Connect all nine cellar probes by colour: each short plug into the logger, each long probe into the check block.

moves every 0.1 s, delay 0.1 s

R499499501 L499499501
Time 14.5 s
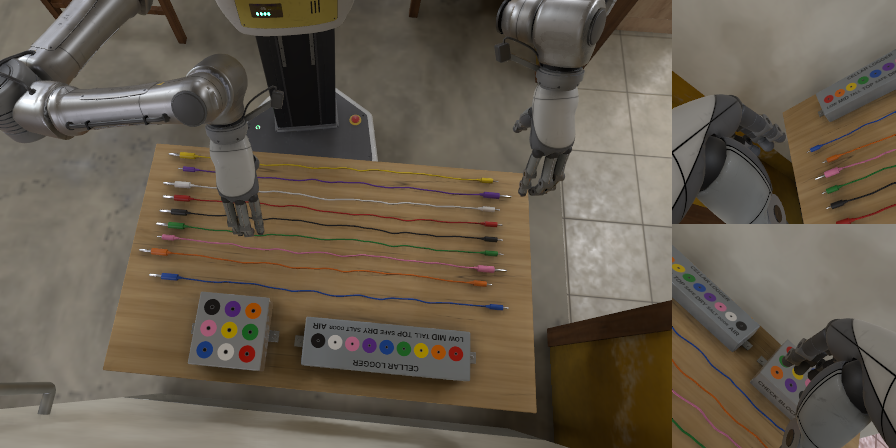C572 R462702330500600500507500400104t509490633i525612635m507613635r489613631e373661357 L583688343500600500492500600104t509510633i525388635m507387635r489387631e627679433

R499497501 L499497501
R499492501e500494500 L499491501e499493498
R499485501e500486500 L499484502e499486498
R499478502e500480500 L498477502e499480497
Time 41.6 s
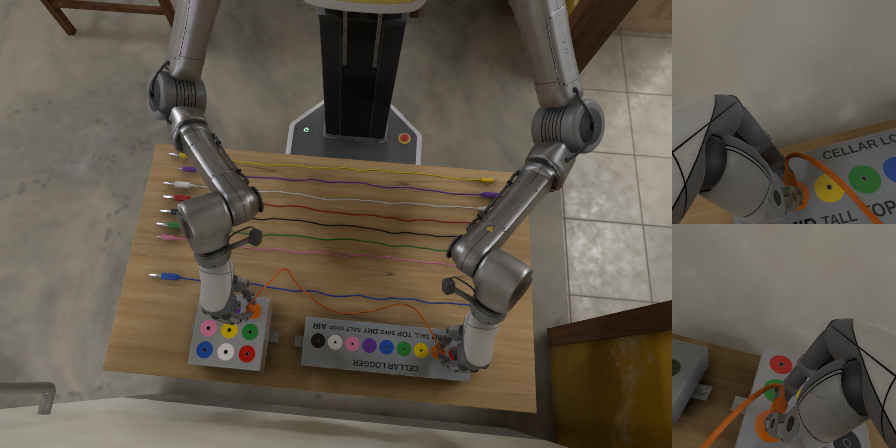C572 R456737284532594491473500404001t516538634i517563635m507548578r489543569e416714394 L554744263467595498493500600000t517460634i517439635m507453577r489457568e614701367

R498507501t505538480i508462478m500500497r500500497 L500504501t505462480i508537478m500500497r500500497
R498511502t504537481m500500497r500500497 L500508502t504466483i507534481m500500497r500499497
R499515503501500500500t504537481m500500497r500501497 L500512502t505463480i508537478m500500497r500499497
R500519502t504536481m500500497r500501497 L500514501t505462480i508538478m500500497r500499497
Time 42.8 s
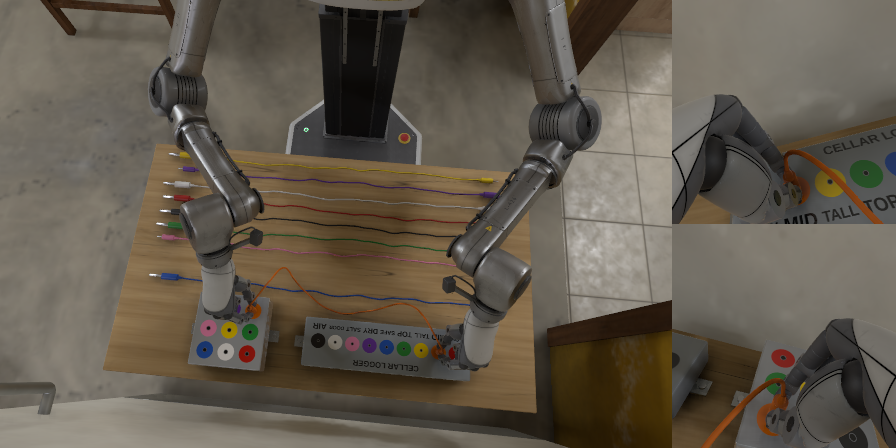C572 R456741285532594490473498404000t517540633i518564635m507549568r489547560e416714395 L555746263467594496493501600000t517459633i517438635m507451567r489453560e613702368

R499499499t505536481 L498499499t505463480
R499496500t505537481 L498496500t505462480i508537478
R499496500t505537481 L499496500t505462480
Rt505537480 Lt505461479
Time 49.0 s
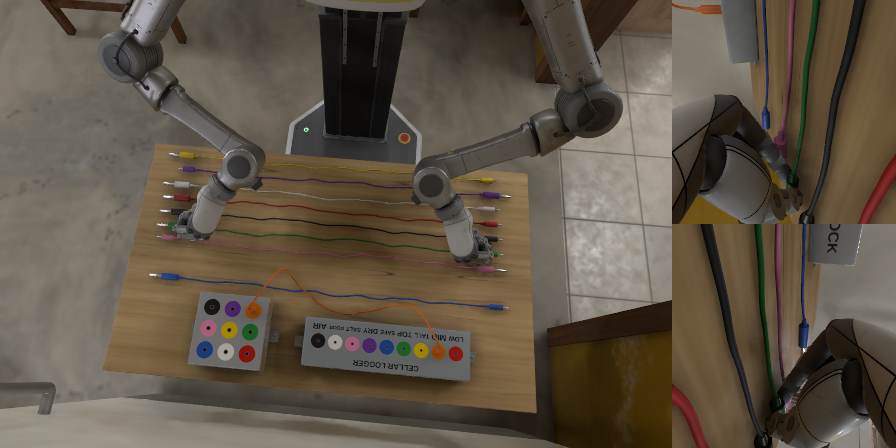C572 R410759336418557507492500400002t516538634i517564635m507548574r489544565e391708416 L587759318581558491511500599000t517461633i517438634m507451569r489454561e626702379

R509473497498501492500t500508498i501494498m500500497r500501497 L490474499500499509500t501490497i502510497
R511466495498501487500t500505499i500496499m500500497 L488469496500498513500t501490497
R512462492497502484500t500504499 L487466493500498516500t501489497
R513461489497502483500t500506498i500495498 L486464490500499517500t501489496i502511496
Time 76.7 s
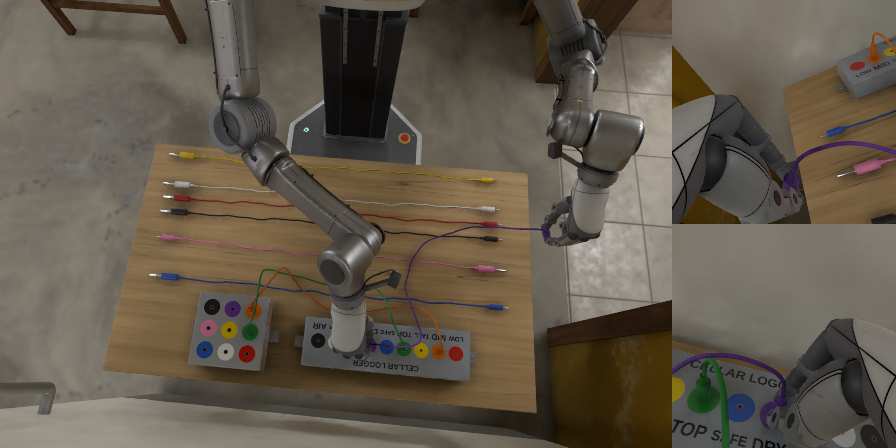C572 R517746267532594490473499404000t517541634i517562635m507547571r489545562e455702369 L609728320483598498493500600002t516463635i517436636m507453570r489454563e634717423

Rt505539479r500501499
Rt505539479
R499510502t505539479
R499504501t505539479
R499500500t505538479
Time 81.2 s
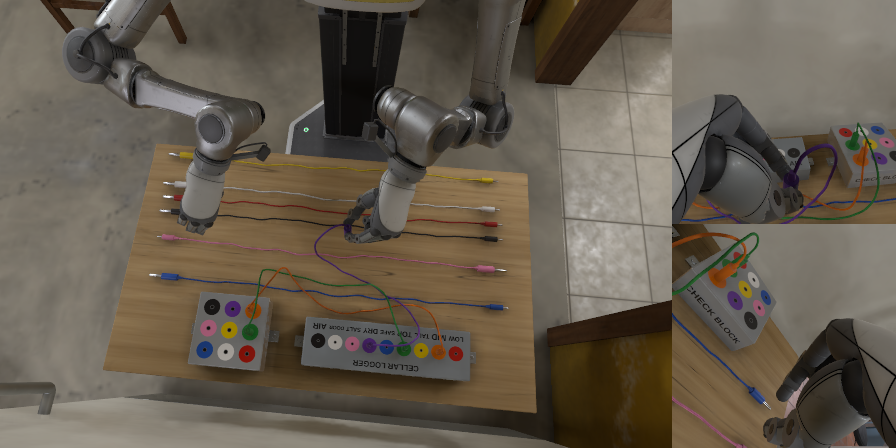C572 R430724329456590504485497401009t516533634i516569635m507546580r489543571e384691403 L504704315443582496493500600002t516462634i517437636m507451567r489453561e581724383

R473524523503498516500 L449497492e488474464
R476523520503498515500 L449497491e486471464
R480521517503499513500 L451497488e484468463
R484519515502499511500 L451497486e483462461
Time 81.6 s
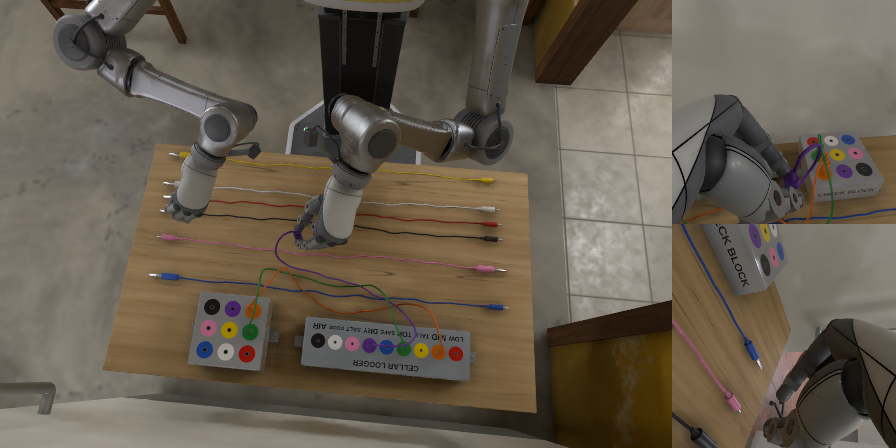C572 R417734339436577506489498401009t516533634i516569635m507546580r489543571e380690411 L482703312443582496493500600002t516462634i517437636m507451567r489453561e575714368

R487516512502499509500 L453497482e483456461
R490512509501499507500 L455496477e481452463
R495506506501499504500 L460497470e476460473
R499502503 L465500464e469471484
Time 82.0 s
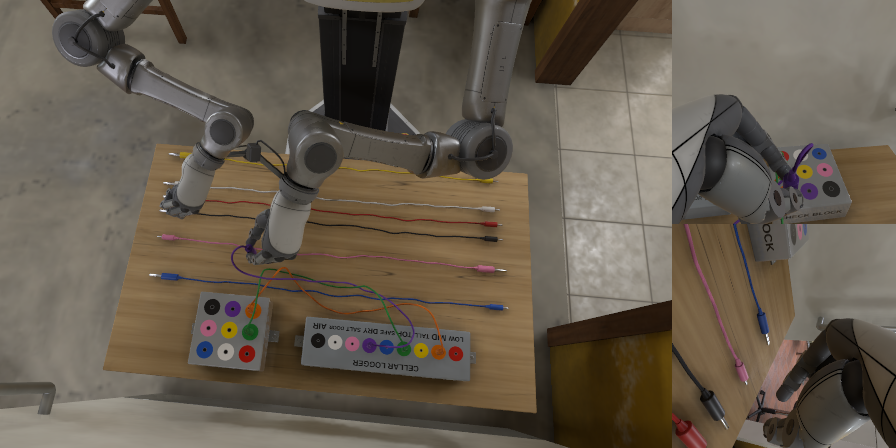C572 R410741344426567507490500400009t516533634i516569635m507546580r489543571e379691414 L460702305443582496493500600002t516462634i517437636m507451567r489453561e567697353

R501499501500500501500 L474510463e472484493
L484522465e478493499
L493532475
L498536486
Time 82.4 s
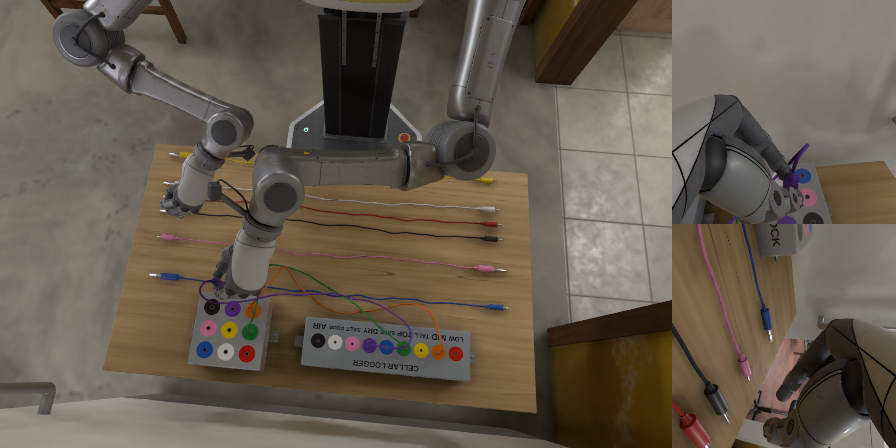C572 R409742344425565507491500400009t516533634i516569635m507546580r489543571e379691414 L447707290443582496493500600002t516462634i517437636m507451567r489453561e556688349

L501536495
L502531498
R500499501 L502525500t502487496i502513495
L502520501t501491498i501509497e498505504
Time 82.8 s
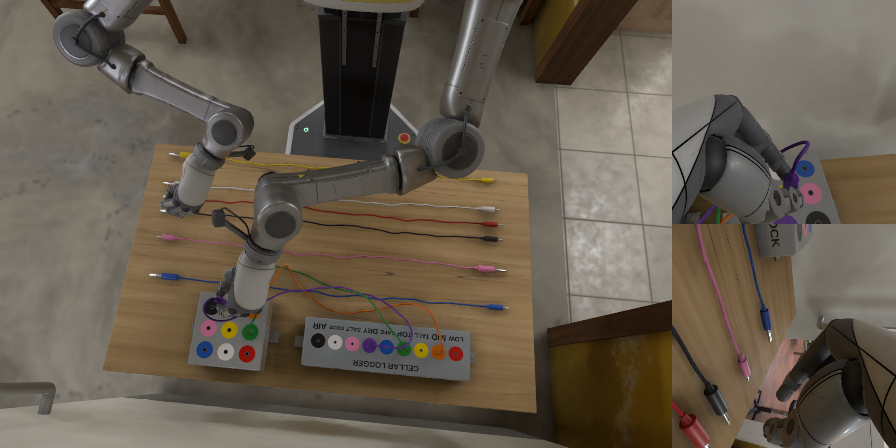C572 R410741344425565507491500400009t516533634i516569635m507546580r489543571e379691414 L446722286443582496493500600002t516462634i517437636m507451567r489453561e553693353

L502512501t501493498i501507498m500500501e499502501
Lm500500502r500501501
Lm500501502
hold
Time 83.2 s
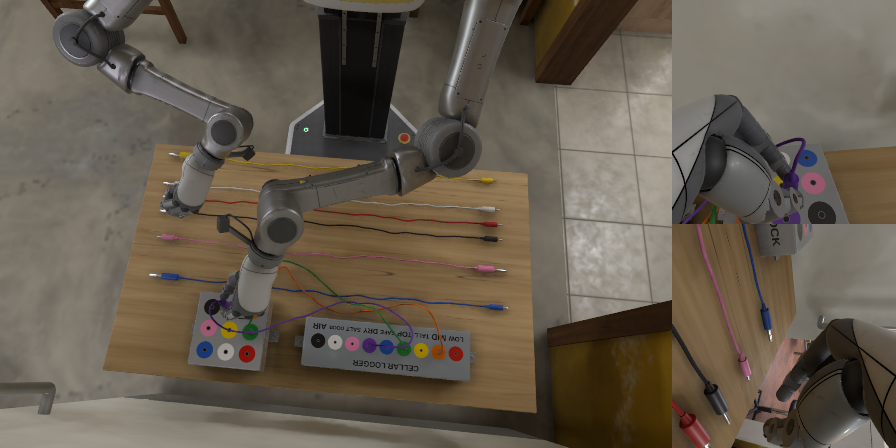C572 R409742344425565507491500400009t516533634i516569635m507546580r489543571e379691415 L446728286443582496493500600003t516463635i517436636m507451568r489453561e553695354

hold
hold
R502499501 L502499501
R503499500 L503499501
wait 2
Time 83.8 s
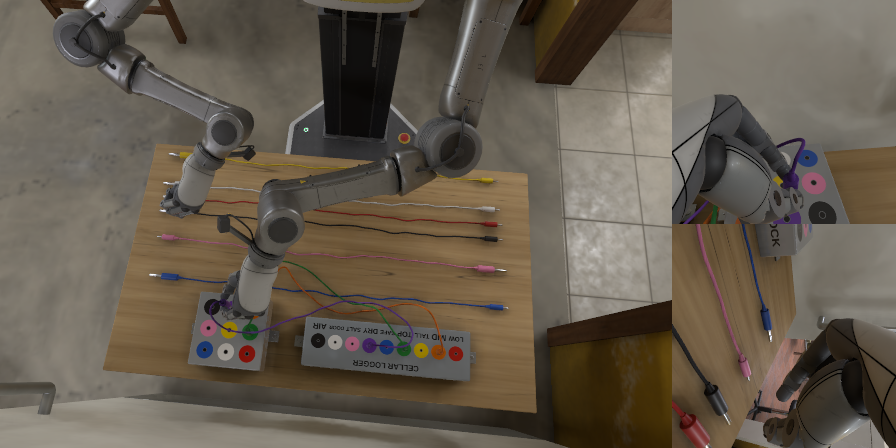C572 R410742344425565507491500400009t516533634i516569635m507546580r489543571e379691414 L447728286443582496493500600003t516463635i517436636m507452569r489454561e554695354

R501499501
hold
L501500500t501489497i502510497m500500501r500500501
L501505499t502485495i503515495
L501509499t501484495m500499499r500500499
L501510501t502485495
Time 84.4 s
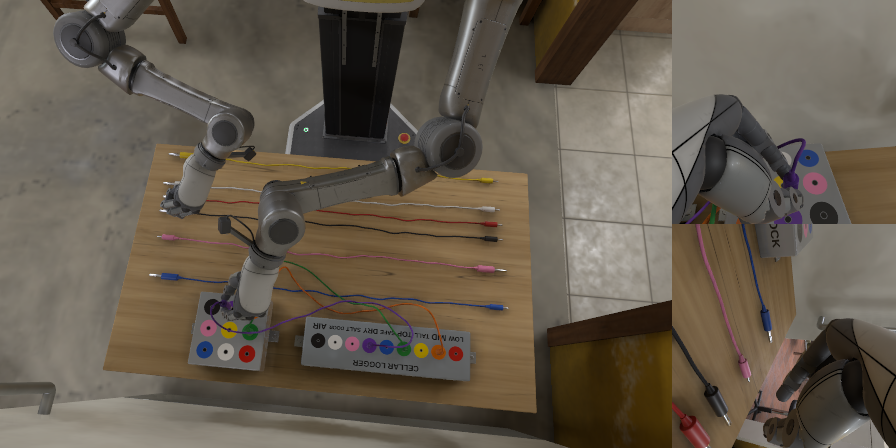C572 R410742344425565507491500400009t516533634i516569635m507546580r489543571e379691414 L447729285443582496493500600002t516462634i518436636m507452570r489454562e553695354

L501507501t501485495m500499498r500499498
L501505501t501485495
L501504501t501485495
L501503502t501485495
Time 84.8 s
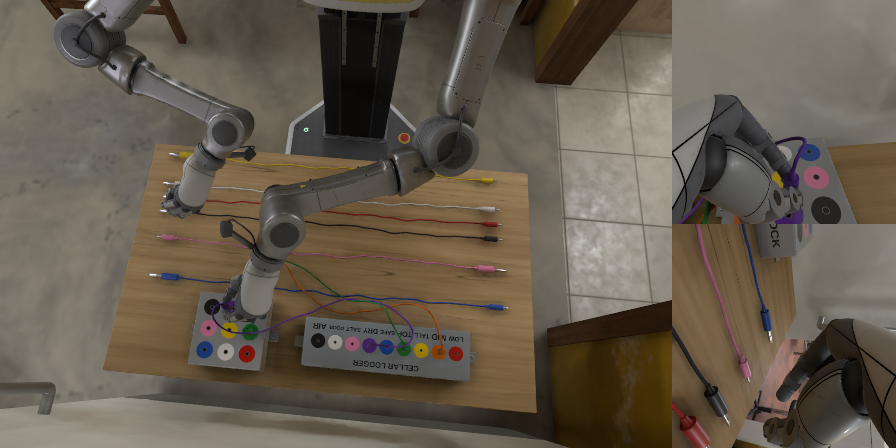C572 R410742344425565507491500400009t516533634i516569635m507546580r489543571e379692414 L447732285443582496493500600002t516462634i518436636m507451568r489453560e553697355

R501499501 L501502502t501485495
L501501501t501485495
Lt501485495
Lt501485495
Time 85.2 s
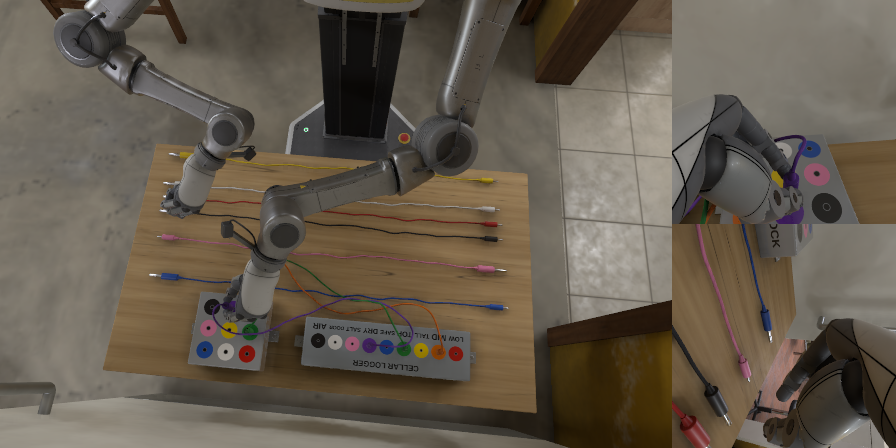C572 R410742344425565507491500400009t516533634i516569635m507546580r489543571e379692414 L447734285443582496493500600002t516462634i518436636m507451568r489453560e552697356

Lt501485495
Lt501485495
L502502501t501485495
L502506501t501485495
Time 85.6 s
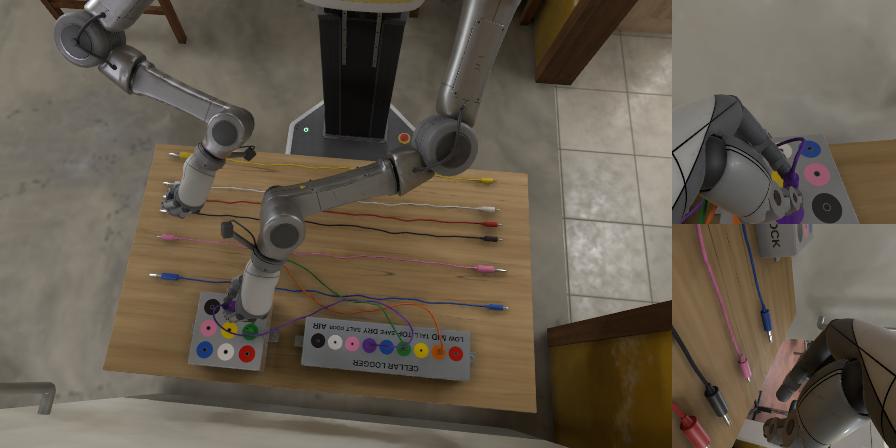C572 R410742344425565507491500400009t516533634i516569635m507546580r489543571e379692414 L447734285443582496493500600002t517462634i518436636m507451568r489453560e552697356

L502508502t501485495
L501509502t502484495i502517494
L501509501t502481493i502520492
Lt502477492i503523491
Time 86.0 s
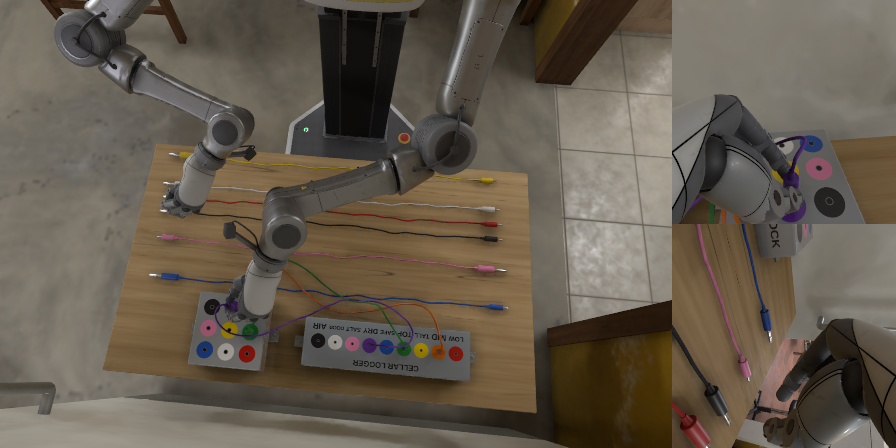C572 R410741344425565507491500400009t516533634i516569635m507546580r489543571e379691414 L447737285443582496493500600002t517462634i518436636m507451568r489453559e552698357

Lt503474490i505525489
Lt503472488i505528487
Lt504469486i506531485
Lt504469486i506530485
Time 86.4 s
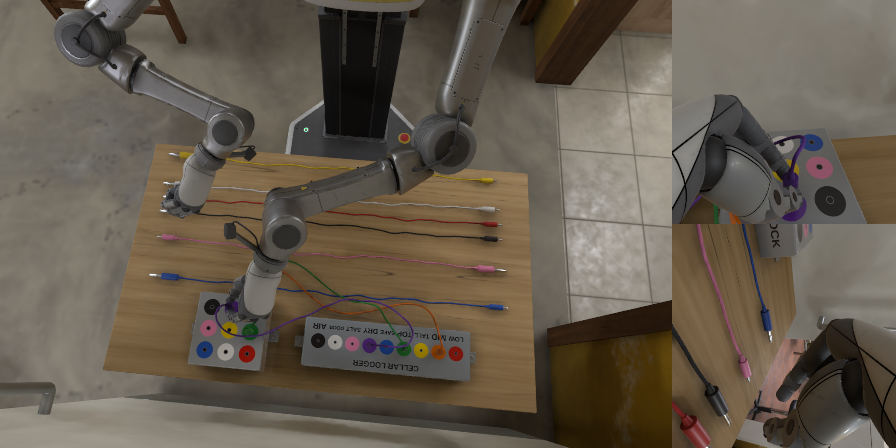C572 R410742344425565507491500400009t516533634i516569635m507546580r489543571e379692414 L447737285443582495493501600001t517461634i517437636m507451568r489453559e552699357

L500500500t502477491i503523490m500500502r500501504
L500497500501500499500t500493497i501507497m500501504r500502505
L499496500501500492500t499504500i500496500m500502510r500503510
L497496501501500486500t499505500i499495500m500501506r500501509
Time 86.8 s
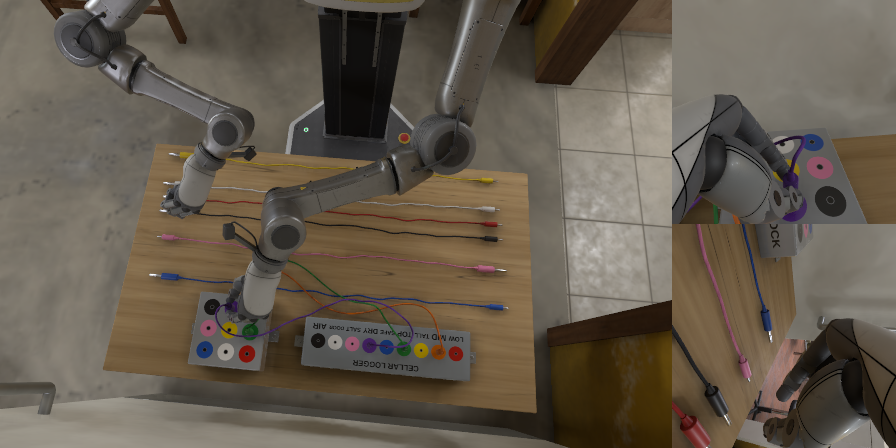C572 R410742344425565507491500400009t516533634i516569635m507546580r489543571e379692414 L447737285445583496492500600002t516463634i517436635m507452571r489455562e552698357

L496496502501500482500t499505500i499495500r500500510e475474491
L496497503502501482500i499498500m500500502r500500508
L498497502501501488500t500501500
Lm500500502r500500501
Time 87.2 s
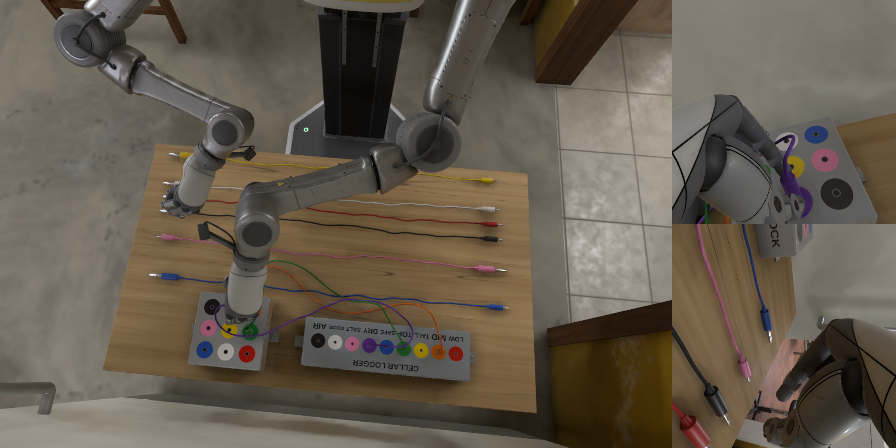C572 R410742344425565507491500400009t516533634i516569635m507546580r489543571e379691414 L446736286466594498493500600010t516468634i516432635m507453577r489456574e543690353

Lt500499500m499500502r500500497
Lm499500502
hold
L501499501m500500501
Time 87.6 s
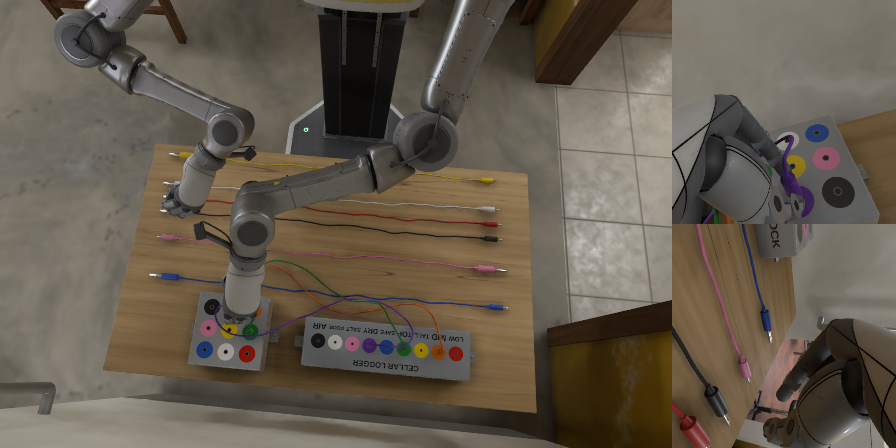C572 R410741344425565507491500400009t516533634i516569635m507546580r489543571e379692414 L447736286468595497493500600009t516467634i516431635m506453579r490456572e542688353

hold
L502500501
Lt500497500i500504500
Lt501495500i501505500
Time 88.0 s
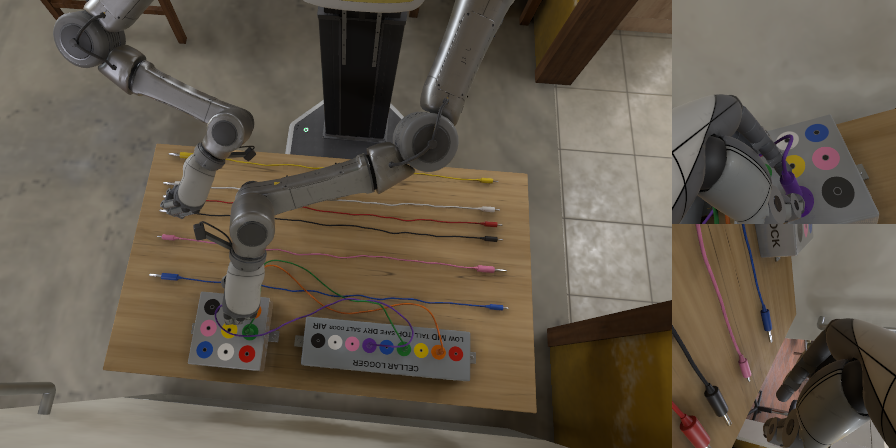C572 R410742344425565507491500400009t516533634i516569635m507546580r489543571e379691414 L447736286468595497493500600008t516467634i516431635m507453580r490456572e542689353

Li501505500
Lt501496500i501506500
Lt501492498i501509498r500500499
Lt503476491i504525490m500500497r500500497
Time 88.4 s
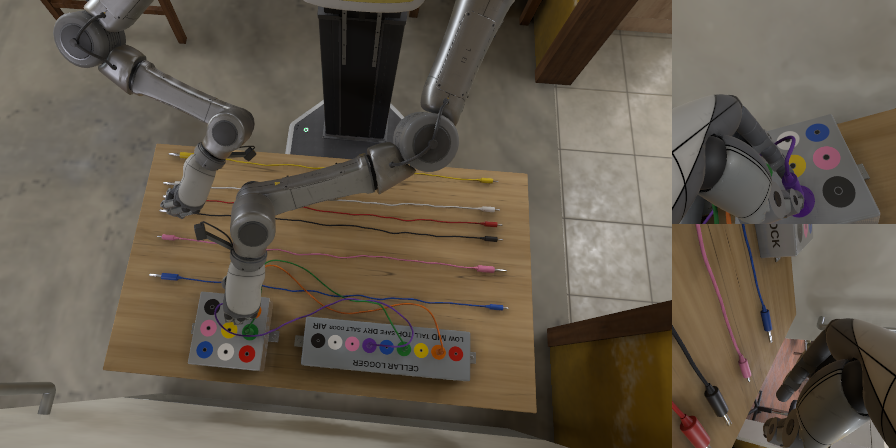C572 R410742344425565507491500400009t516533634i516569635m507546580r489543571e379691414 L447736286468595497493500600003t516464635i517436636m507453580r490456572e542689353

Lt505461481i508538479r500500497
Lt506459479i508540476m500500496r500500497
L501501501t505460479i507540476m500500497r500500497
L501506501t505460479m500500497r500500497
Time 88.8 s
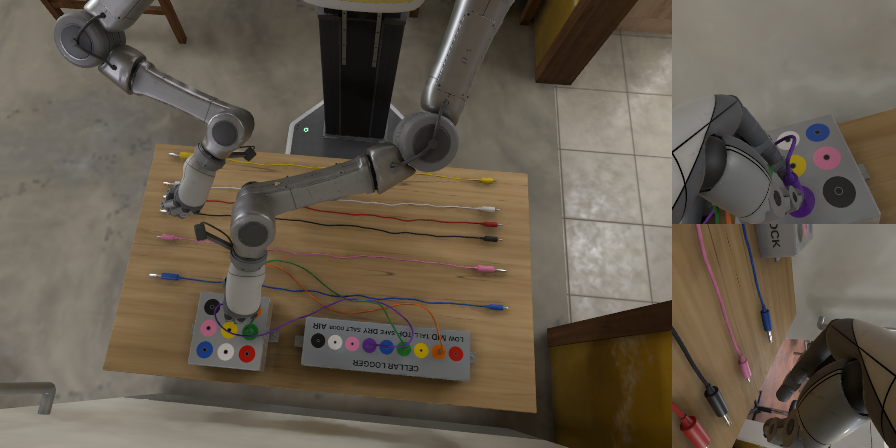C572 R410742344425565507491500400009t516533634i516569635m507546580r489543571e379691414 L447737285468595497493500600000t517461634i517438636m507453576r490456568e542689353

L502511502t505460479m500500497r500500497
L502514502t505460479m500500497r500500497e497500501
L502516502t505460479m500500497r500499497e498498499
L501516501t505460479m500500497r500499497e497498500
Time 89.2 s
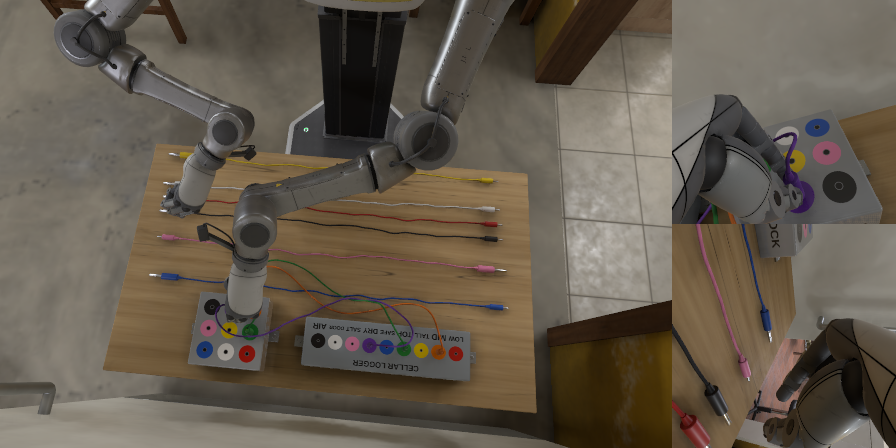C572 R410741344425565507491500400009t516533634i516569635m507546580r489543571e379691414 L447740286468595497493501600000t517461634i517437636m507453573r490456563e542689354

L501514501t505460479m500500497e496500501
Lt505460479m500500497r499498499
L501514501t505461479m500499498
Lt505461479m500499498
Lt505461479
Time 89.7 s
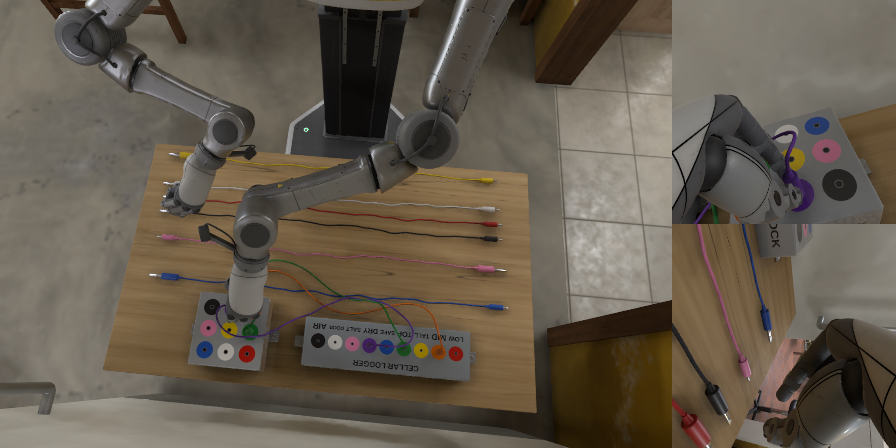C572 R410741345425565507491500400009t516533634i516569635m507546580r489543571e379691414 L447740286467594496493502600000t517460634i517437636m507452569r489453560e542688353

L500510501t505461480
L500503500t505461480
L499499500t505461479
L499497500t505460479
L499496500t505460479
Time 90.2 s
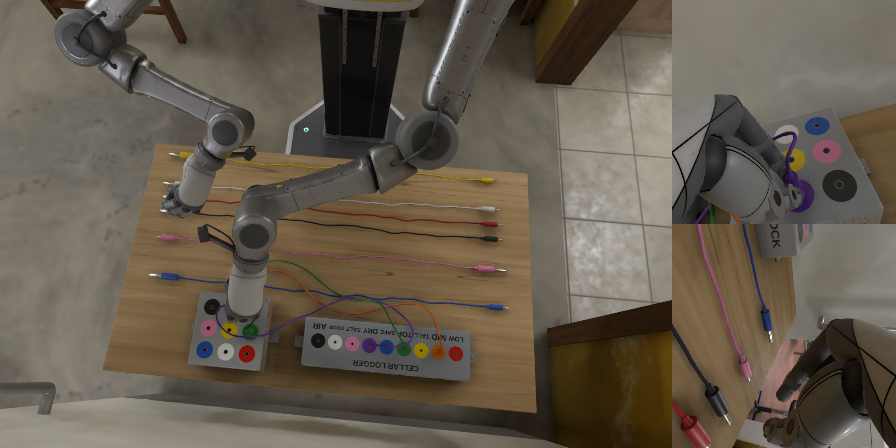C572 R410742344425565507491500400009t516533634i516569635m507546580r489543571e379692414 L447740285468595497493501600000t517461634i517437636m507452568r489453560e542687352

Lt505460479
L500496501t505460479
Lt505460479
Lt505460479
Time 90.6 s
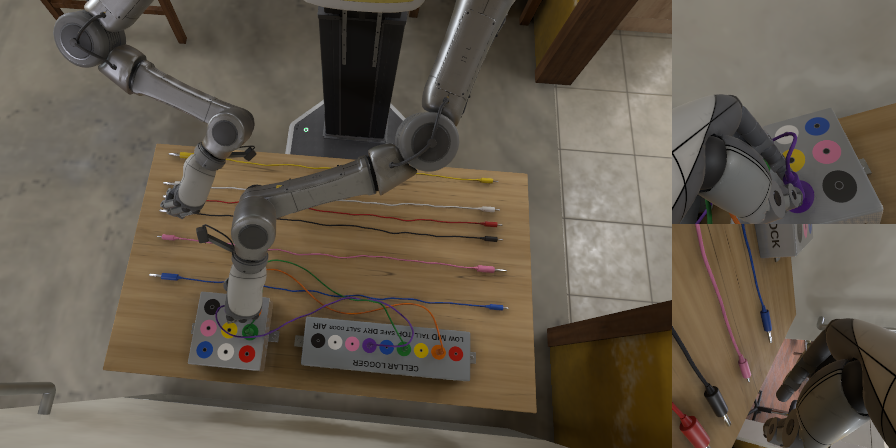C572 R410742344425565507491500400009t516533634i516569635m507546580r489543571e379691414 L447740285468595498493500600000t517461634i517437636m507452568r489453560e542687352

Rt500499500i500501500 L500497501t505464482i508537480m500500501r500500501
L500500501t502479492i504521491m500501505r501502505
Rt500499500 Lt500499499i501502498m500501511r501503510
L500501500t499506501i499495500m500500507r500501508
L500495500t499507501i498495500m500500507r500501508
